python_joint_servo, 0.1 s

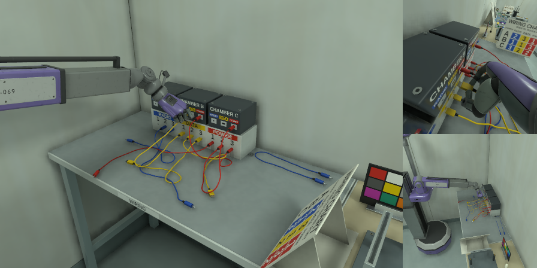R joints -9 78 225 -39 -61 116, 845 26 886, 42 12 -90, 13 -99 -7, 0, tips 18 34 104, 19 61 104, 7 32 72, -8 30 65, -17 31 58. Torso joints 714. Base. Camera 71 -849 1423, 62 63 -46, 70 -71 -2
arm.servo_j([-0.160, 1.364, 0.225, -0.689, -1.068, 2.021])
arm.gripper.move(0.000)
arm.move_thumb(0.018, 0.034, 0.104)
arm.move_index(0.019, 0.061, 0.104)
arm.move_middle(0.007, 0.032, 0.072)
arm.move_ring(-0.008, 0.030, 0.065)
arm.move_little(-0.017, 0.031, 0.058)
torso.move(0.714)
base.move(0.000, 0.000, 0.000)

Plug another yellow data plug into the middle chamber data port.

arm.servo_j([-0.161, 1.373, 0.239, -0.682, -1.105, 1.979])
arm.move_thumb(0.018, 0.036, 0.102)
arm.move_index(0.020, 0.056, 0.102)
arm.move_middle(0.007, 0.032, 0.071)
arm.move_ring(-0.008, 0.030, 0.064)
